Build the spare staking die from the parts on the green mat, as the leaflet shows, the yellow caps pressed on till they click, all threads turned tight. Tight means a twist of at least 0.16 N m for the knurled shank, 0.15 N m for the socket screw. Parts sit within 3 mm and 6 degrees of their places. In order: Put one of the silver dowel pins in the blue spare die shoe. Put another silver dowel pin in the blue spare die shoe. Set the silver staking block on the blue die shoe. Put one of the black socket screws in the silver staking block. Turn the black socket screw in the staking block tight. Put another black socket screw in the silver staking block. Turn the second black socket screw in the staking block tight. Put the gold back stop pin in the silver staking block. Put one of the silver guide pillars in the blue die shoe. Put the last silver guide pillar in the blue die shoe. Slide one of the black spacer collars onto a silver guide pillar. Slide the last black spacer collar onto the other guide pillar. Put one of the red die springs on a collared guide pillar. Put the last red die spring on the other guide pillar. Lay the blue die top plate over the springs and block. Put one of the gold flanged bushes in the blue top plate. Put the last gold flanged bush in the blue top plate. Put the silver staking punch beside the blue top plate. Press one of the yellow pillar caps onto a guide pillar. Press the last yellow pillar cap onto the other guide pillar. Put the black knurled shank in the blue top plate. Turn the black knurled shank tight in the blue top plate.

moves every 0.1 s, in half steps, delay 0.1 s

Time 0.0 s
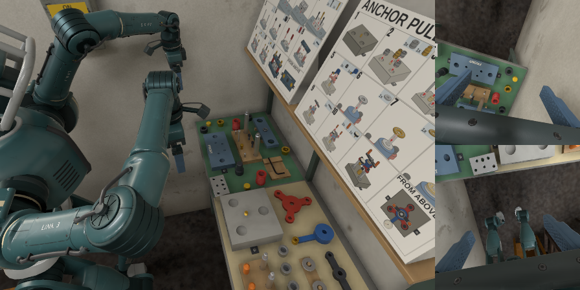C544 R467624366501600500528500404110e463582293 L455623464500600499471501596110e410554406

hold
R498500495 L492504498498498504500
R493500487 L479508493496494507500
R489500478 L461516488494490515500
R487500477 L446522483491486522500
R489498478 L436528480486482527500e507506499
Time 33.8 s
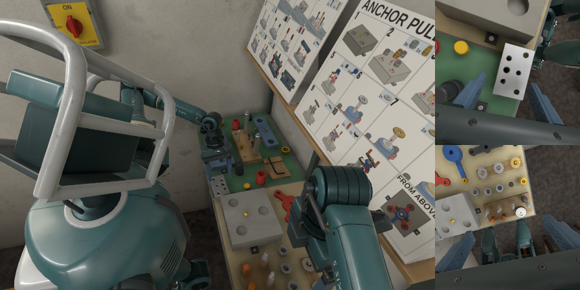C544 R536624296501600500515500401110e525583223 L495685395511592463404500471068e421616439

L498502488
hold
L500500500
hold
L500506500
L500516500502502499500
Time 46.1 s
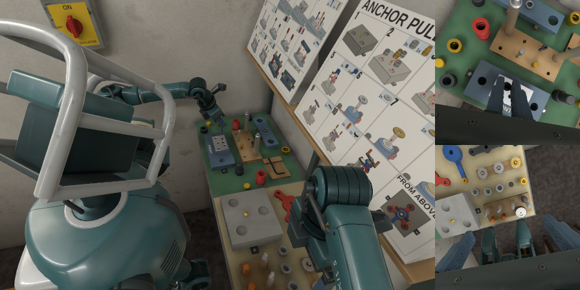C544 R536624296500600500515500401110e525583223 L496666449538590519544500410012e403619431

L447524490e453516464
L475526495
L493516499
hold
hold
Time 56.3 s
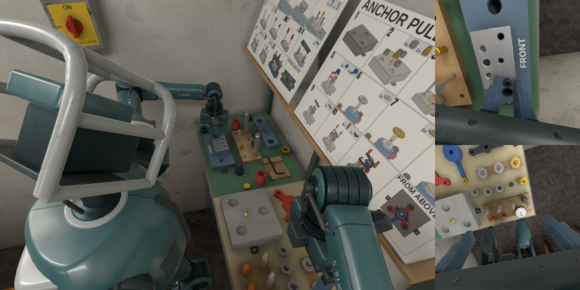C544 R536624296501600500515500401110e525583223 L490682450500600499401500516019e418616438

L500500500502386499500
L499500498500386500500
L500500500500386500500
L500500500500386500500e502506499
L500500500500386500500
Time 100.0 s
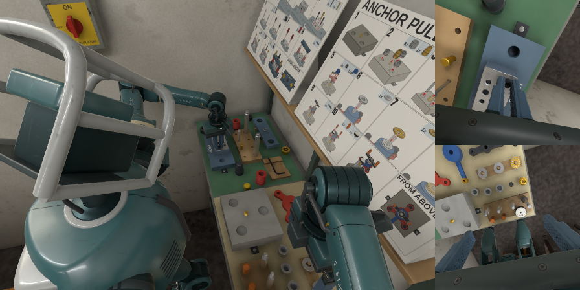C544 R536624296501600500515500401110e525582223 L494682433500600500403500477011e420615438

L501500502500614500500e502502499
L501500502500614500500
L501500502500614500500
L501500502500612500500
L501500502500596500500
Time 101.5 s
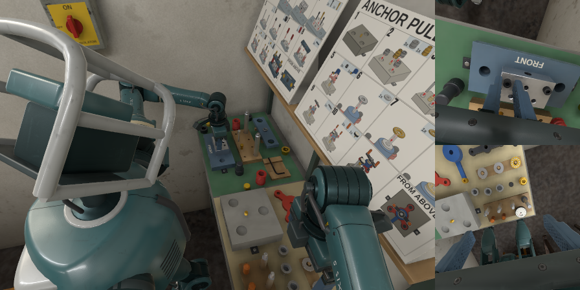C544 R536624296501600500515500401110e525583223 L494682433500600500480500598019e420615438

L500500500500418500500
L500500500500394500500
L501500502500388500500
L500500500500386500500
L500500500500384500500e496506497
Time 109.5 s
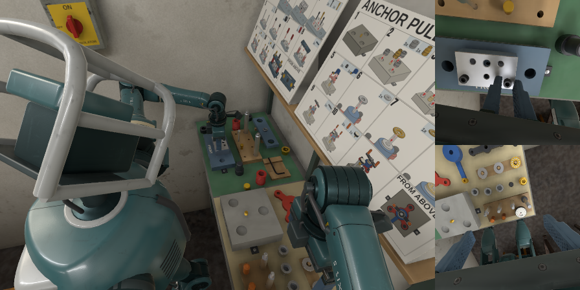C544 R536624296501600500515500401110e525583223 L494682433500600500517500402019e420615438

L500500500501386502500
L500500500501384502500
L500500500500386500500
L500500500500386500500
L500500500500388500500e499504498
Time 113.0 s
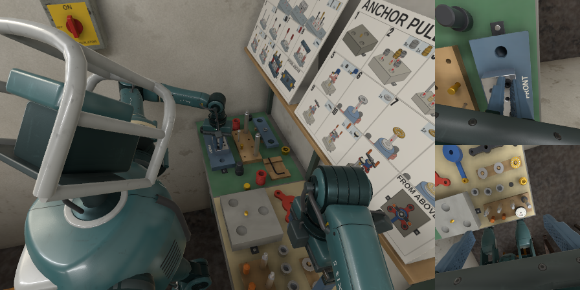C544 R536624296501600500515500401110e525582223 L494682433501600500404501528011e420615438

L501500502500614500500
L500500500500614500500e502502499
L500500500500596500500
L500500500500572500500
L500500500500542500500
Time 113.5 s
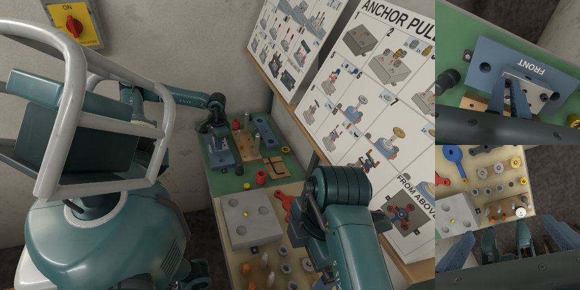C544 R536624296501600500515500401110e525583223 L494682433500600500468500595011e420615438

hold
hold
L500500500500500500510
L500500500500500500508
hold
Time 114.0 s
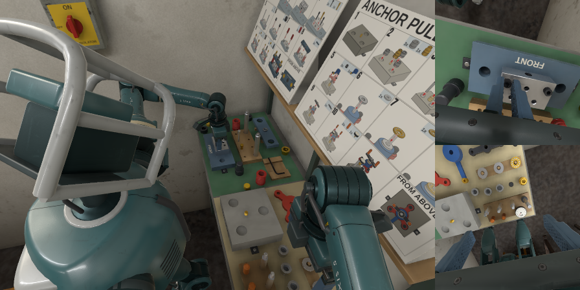C544 R536624296501600500515500401110e525583223 L494682433500600500480500598018e420615438

hold
L500500500500498500500
L500500500500462500500
L500500500500418500500
L500500500500394500500e499504498
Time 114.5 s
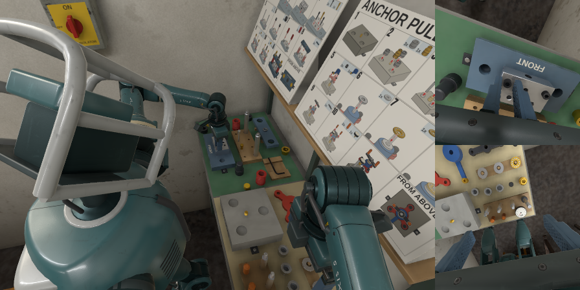C544 R536624296501600500515500401110e525583223 L494682433500600500462500592019e420615438

L500500500500388500500
L501500502500386500500
L500502500501386502500
L500500500501384502500e499504498
L500500500500384500500
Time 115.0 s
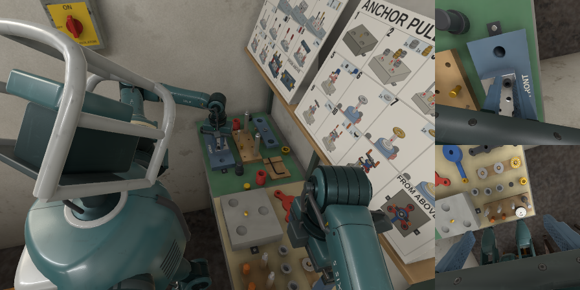C544 R536624296501600500515500401110e525583223 L494682433500600500403500525019e420615439

L500500500502386499500
L500500500500386500500
L500500500500386500500
L500500500500386500500e496506497
L500500500500386500500
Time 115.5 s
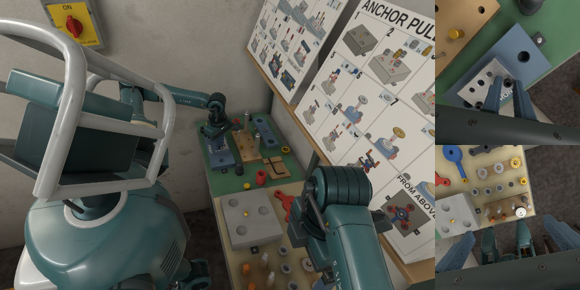C544 R536624296501600500515500401110e525583223 L494682433500600500438500421019e420615438

L500498500500386500500
L500500500501386502500
L500500500501386502500
L500500500500386500500e499504498
L500500500500386500500
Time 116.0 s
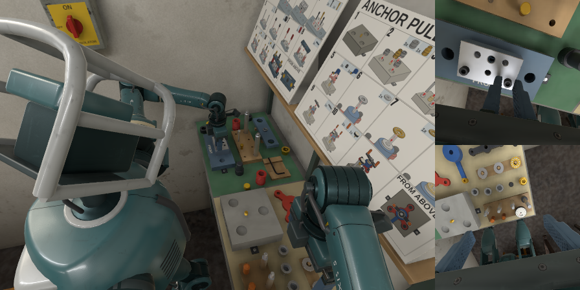C544 R536624296501600500515500401110e525583223 L494682433500600500537500407019e420615438

L500500500500386500500
L500500500501386502500
L500500500501386502500e502504499
L500500500500386500500
L500500500502384499500
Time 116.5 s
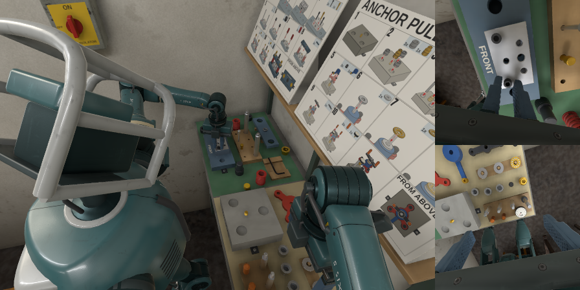C544 R536624296501600500515500401110e525583223 L494682433500600500599500485019e420615438

L500500500501386502500
L502500499500406500500
L500502500500428500481e499506498
L498500501500458500500
hold
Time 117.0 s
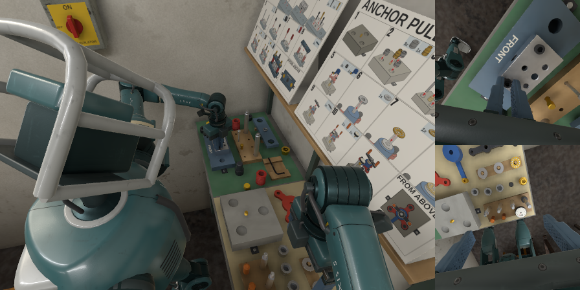C544 R536624296501600500515500401110e525583223 L494682433500600500577500564011e420616438

hold
L500500500500504500500
L500500500500540500500
L500500500500586500500
L500500500500610500500
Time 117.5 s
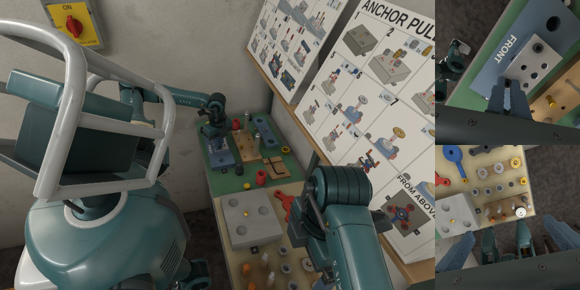C544 R536624296501600500515500401110e525583223 L494682433500600500586500550011e420616438

L500500500500616500500
L500500500500618500500e499504498
L500500500500620500500
L500500500500620500500
L500500500500618500500
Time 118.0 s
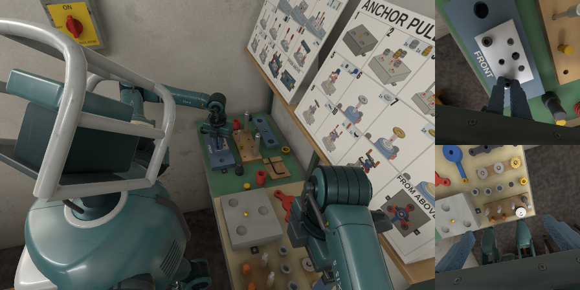C544 R536624296501600500515500401110e525583223 L494682433500600500591500458011e420616438

L500500500500618500500
L500500500500618500500e496506497
L500500500498618501500
L498500501498618501500
L498500501499620498500
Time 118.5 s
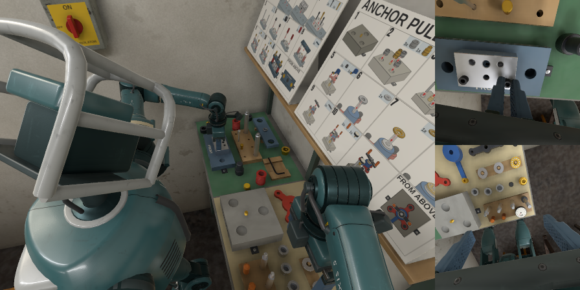C544 R536624296501600500515500401110e525583223 L494683433500600500494500400011e420616438

L498500501499618498500
L500500500500618500500
L500500500500618500500e504504498
L500500500500618500500
L498500501500618500500
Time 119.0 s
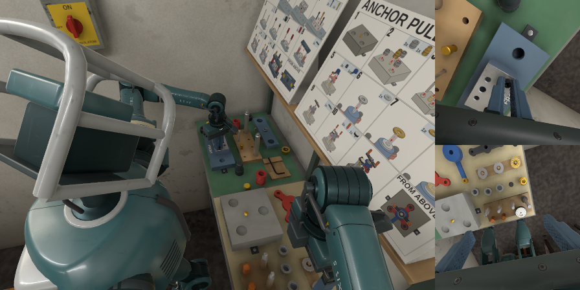C544 R536624296501600500515500401110e525583223 L494683433501600500409500459011e420615438

L498500501500604500500
L500500500500588500500
L500500500500570500500
L500500500500556500500
L500500500500542500500e499506498
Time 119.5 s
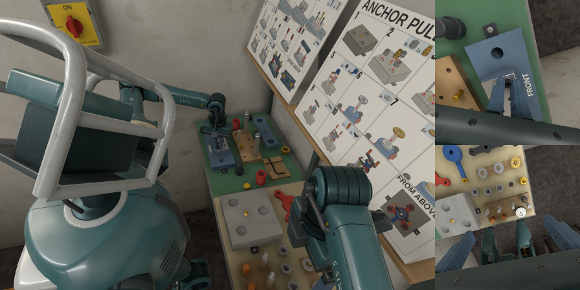C544 R536624296501600500515500401110e525583223 L494683433500600500408500538011e420614438

L500500500500534500500
L500500500500528500500
L500500500500522500500
L500500500500514500500
hold
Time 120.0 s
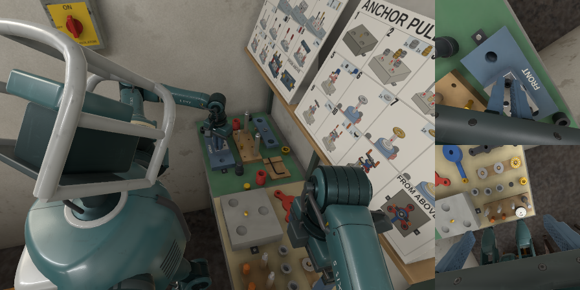C544 R536624296501600500515500401110e525583223 L494683433500600500421500561011e420615438

hold
L500500500500510500500
L500500500500518500500
L500500500500514500500
hold
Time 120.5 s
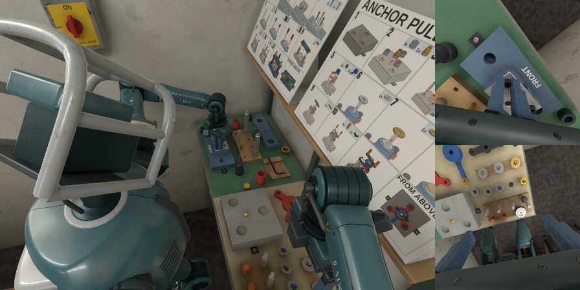C544 R536624296501600500515500401110e525583223 L494683433500600500426500568012e420615438

hold
L500500500500502500510
L500500500500500500507
L500500500500500500500
hold
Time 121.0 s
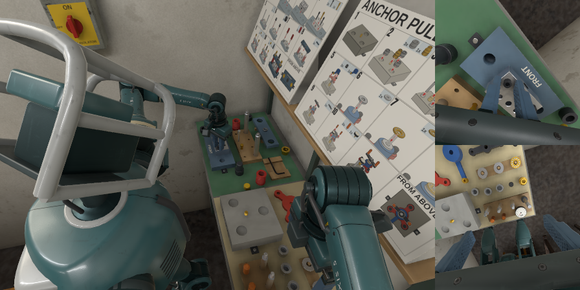C544 R536624296501600500515500401110e525583223 L494683433500600500427500568019e420615438

L500500500500494500500
L500498500500456500500
L500498500500414500500
L500498500500392500500
L500500500500388500500e498508496
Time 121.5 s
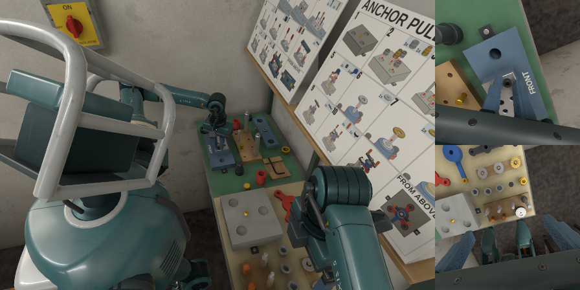C544 R536624296501600500515500401110e525583223 L494682433500600500410500543019e420615438

L500500500500390500500
L500500500500390500500
L500500500501390502500
L500500500501390502500
L500500500500388500500
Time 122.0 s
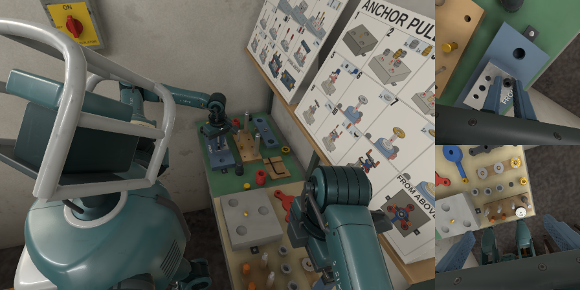C544 R536624296501600500515500401110e525583223 L494682433500600500422500438019e420615438

L500500500500388500500e496506497
L500500500500390500500
L500500500502390499500
L500500500500390500500
L500500500500388500500
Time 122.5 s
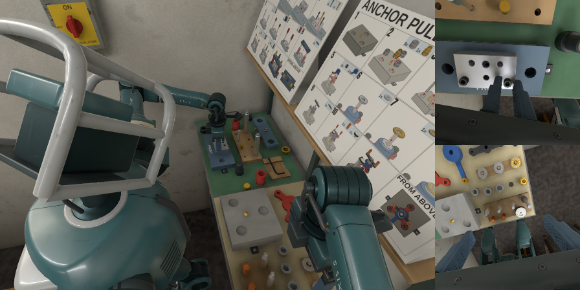C544 R536624296501600500515500401110e525583223 L494682433501600500512500401019e420615438

L500500500501390502500e502504499
L500500500501394502500
L500500500500412500500
L500500500500436500481
L500498500500466500500
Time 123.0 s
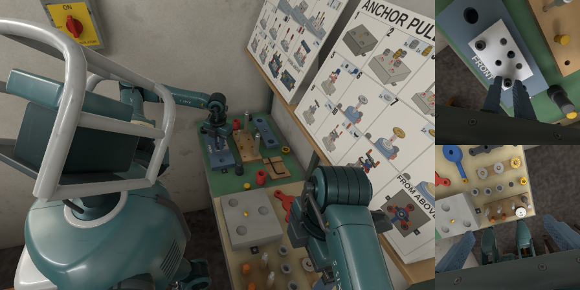C544 R536624296501600500515500401110e525583223 L494682433500600500586500448019e420616438

L500500500500488500500
hold
hold
L500500500500508500500
L500500500500516500500
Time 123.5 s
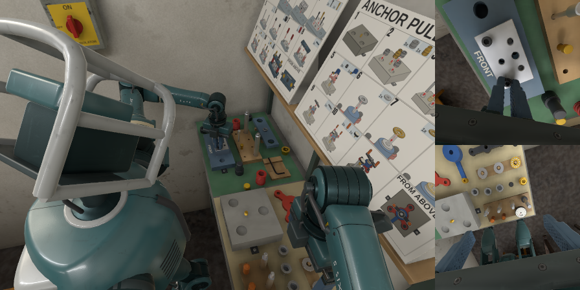C544 R536624296501600500515500401110e525583223 L494682433500600500590499457011e420615438

L500500500500524500500
L500500500500528500500
L500500500500526500500
L500500500500520500500
L500500500500512500500
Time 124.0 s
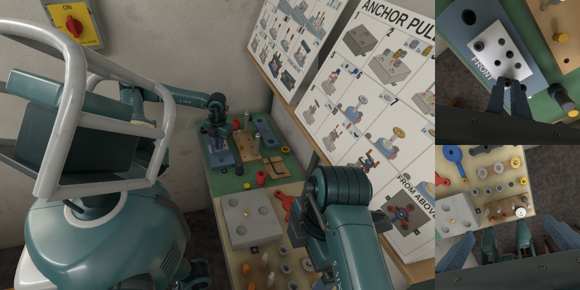C544 R536624296501600500515500401110e525583223 L494682433500600500581500441011e420615438

hold
hold
L500500500500502500510
L500500500500502500508
hold
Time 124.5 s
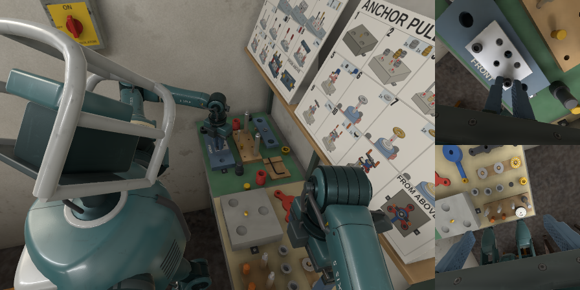C544 R536624296501600500515500401110e525583223 L494682433500600500577500437016e420615438

hold
hold
L500492500
L500482500500500500507
L501478502
L509482504503502496500
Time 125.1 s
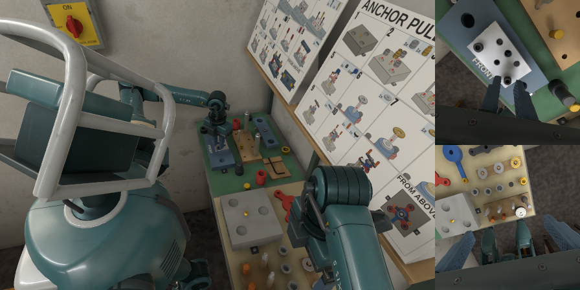C544 R536624296501600500515500401110e525583223 L494680433500600500577500436026e420615438

L544496515517508484500
L581508525529514473500
L599514529533516469500
L596514528533516469500
L575512521526514472500
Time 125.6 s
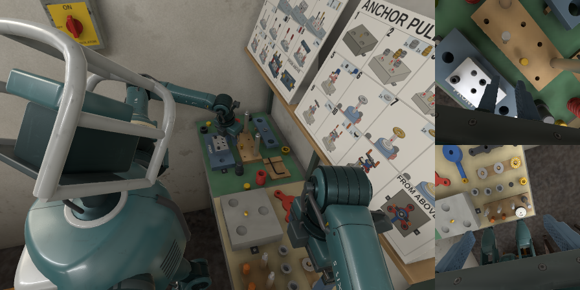C544 R536624296501600500515500401110e525583223 L511680438519596519570500429026e426614440

L550508514516510480500
L527504508508504489500
hold
L500500500502500499500
hold
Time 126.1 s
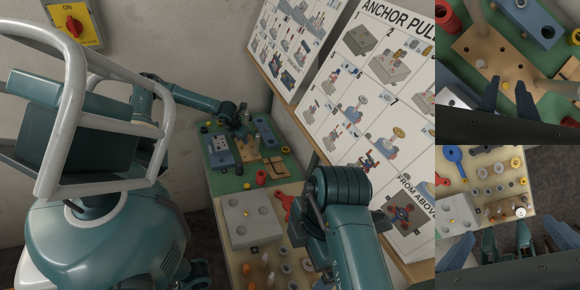C544 R536624296501600500515500401110e525583223 L520681441532591527566499425026e432614441

hold
L500512500
L500522500
L500526500
L500524500
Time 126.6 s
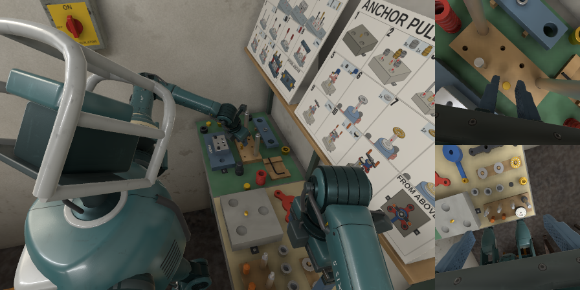C544 R536624296501600500515500401110e525583223 L520684441532591528566500425026e432614441

L500516500
hold
hold
L500498500500500500474
hold
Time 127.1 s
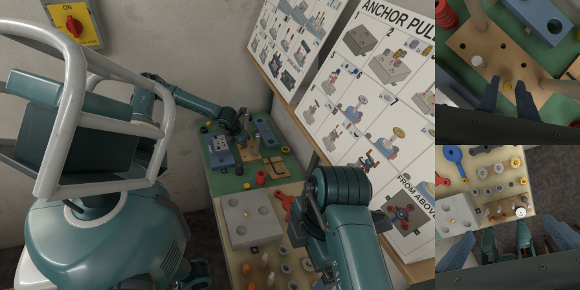C544 R536624296501600500515500401110e525583223 L520687441532591528566500425026e433614441

hold
hold
hold
L500490500
L500478500
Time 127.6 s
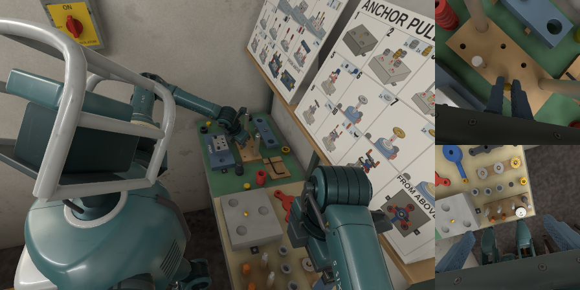C544 R536624296501600500515500401110e525583223 L520687441532591528566500425013e433614441

L500468500
L498464501
L491466500
L479468500
Re500500500 L449466498e437516488
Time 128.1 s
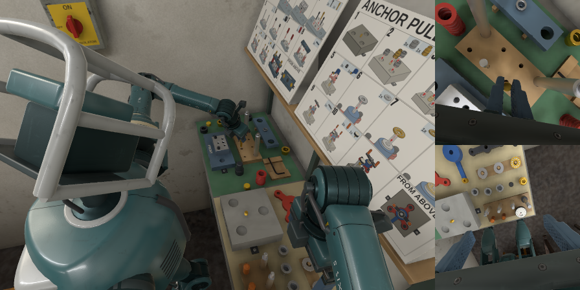C544 R536624296501600500515500401110e525583223 L518678441532591528566500425013e430614441

L418464494
L405466492
L409474494
L437494497
L468512499
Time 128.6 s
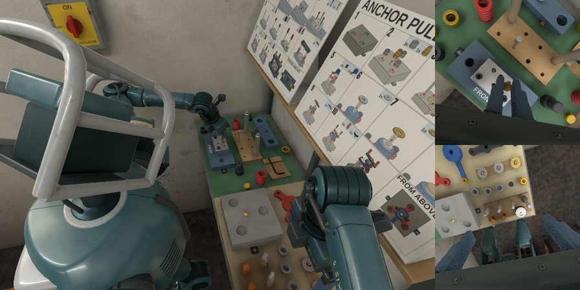C544 R536624296501600500515500401110e525583223 L498670439532590528566500425013e408618434

L487514500
hold
hold
hold
L512500510
L522500520
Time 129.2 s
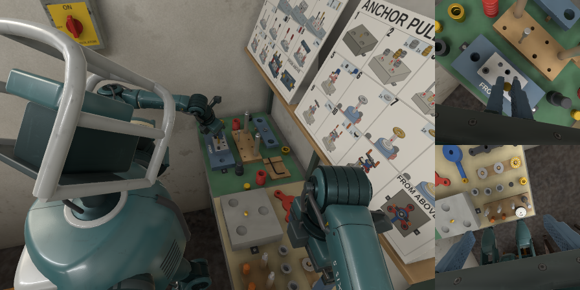C544 R536624296501600500515500401110e525583223 L495672439532591528566500425013e403619431

L524502519
L516502514e517506507
L508502507
L505502504
L501510502
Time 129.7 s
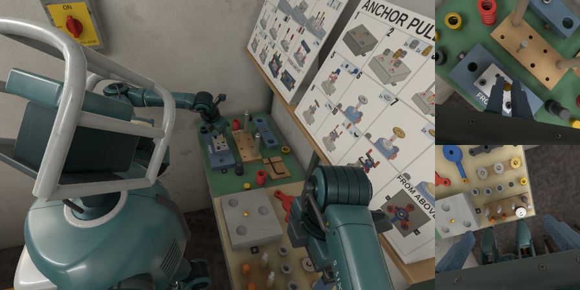C544 R536624296501600500515500401110e525582223 L500673443532591528566500425013e408619433

L500516500
L500522500
L500526500
L500528500
L500528500
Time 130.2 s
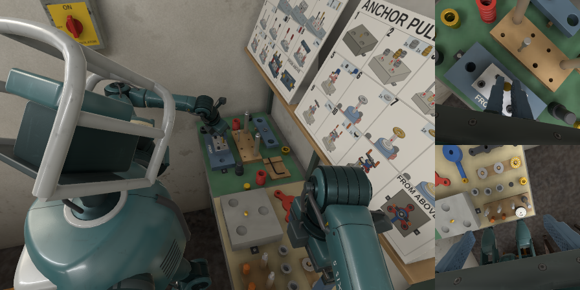C544 R536624296501600500515500401110e525582223 L500677443532591528566500425013e408618434

L500524500
L500518500
hold
hold
hold
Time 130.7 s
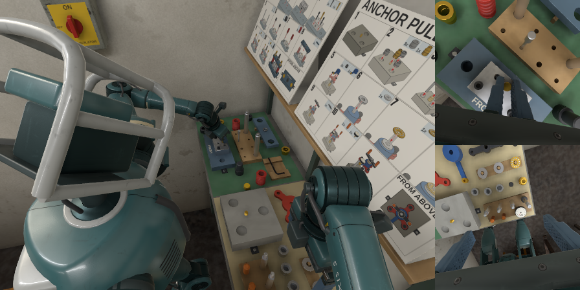C544 R536624296501600500515500401110e525582223 L500682443532590528566500425013e409618434

L500500500500500500500
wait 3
L501502502500500500510
hold
L500500500
hold
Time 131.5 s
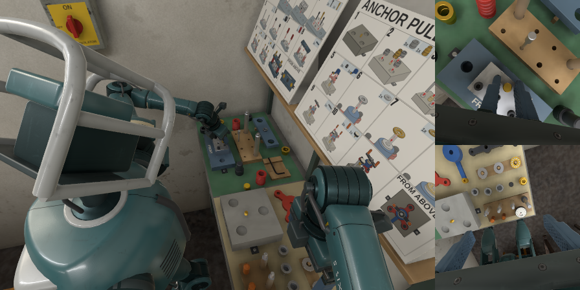C544 R536624296501600500515500401110e525582223 L500682444532590528566500425023e410618434

L499494498
L500482500
L505468504500498500500
L518454513502494499500
L537452528506488494509
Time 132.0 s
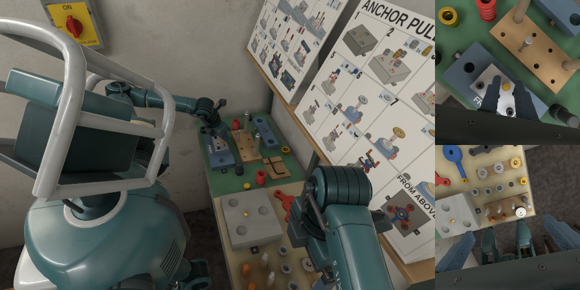C544 R536624296501600500515500401110e525582223 L501677444532590529567500426023e409618434

L559470546509480491500
L571490557512476489500
L573498556512476489500
L562498548512478489500
L544498535510484493500
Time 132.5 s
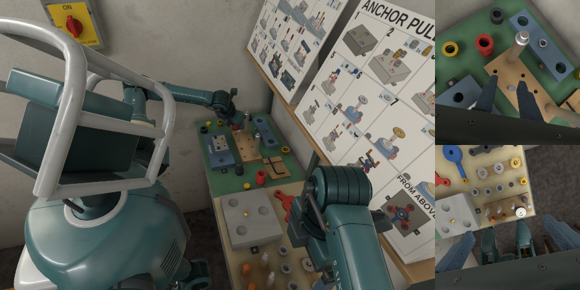C544 R536624296501600500515500401110e525582223 L517672457532585542580500440032e423615439

L527500522507490496500
L513500511
hold
hold
hold
hold
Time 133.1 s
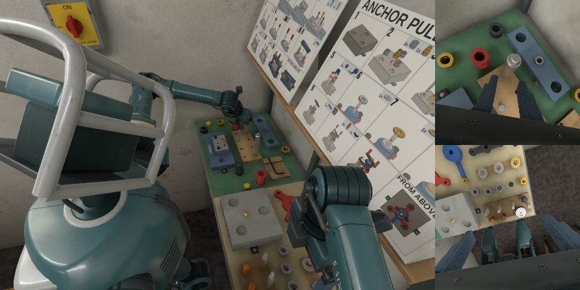C544 R536624296501600500515500401110e525582223 L522671461532582548583500445032e431613441

L509500513499500498500
L518500529
L522500533
L521500530
L512498518
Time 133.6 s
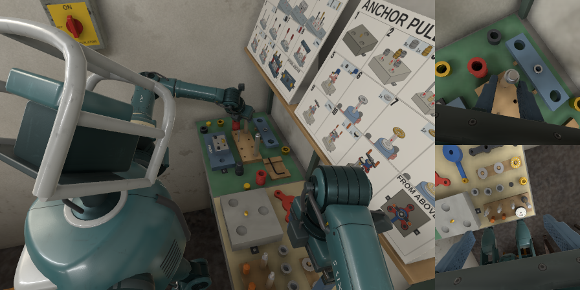C544 R536624296501600500515500401110e525582223 L525672467532582548583499445032e433613441

hold
L500500500500500500500
L500500500500500500477
hold
hold
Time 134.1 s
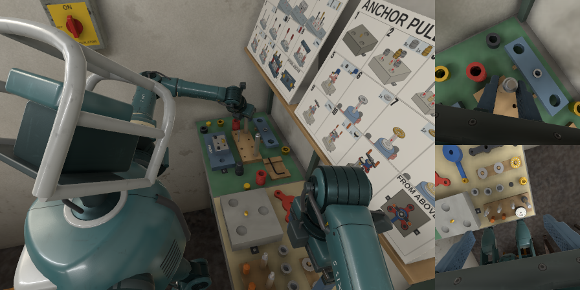C544 R536624296501600500515500401110e525582223 L526671468532582547583499445024e435613441

hold
L500498500
L500490500
L500478500
L502466499
L499462498
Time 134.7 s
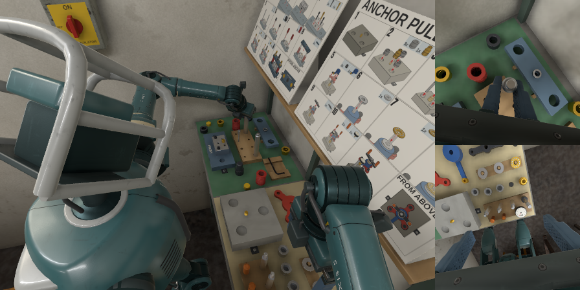C544 R536624296501600500515500401110e525582223 L526670468532582547583499445019e435613441

L494462497
L485466492
L457470482
L429472472e429522486
L411472466e414530480
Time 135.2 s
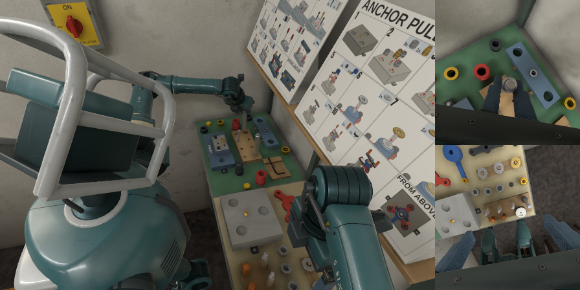C544 R537624296501600500515500401110e525582223 L524662467532582547583499445019e430613440

L408472463e411534473
L406472464
L406472464
L405478462
L410492464e417528447
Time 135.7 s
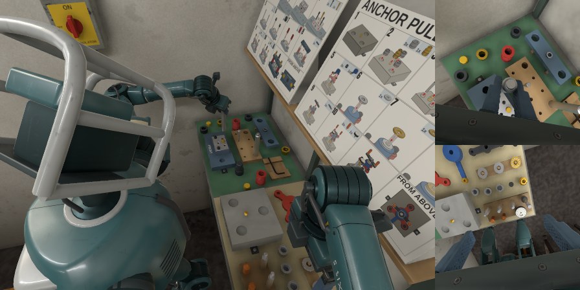C544 R536624296501600500515500401110e525582223 L498654457532582548583499445019e406621433

L434526474e433524452
L462556484e458516464
L483560493
L494542497
L497520499
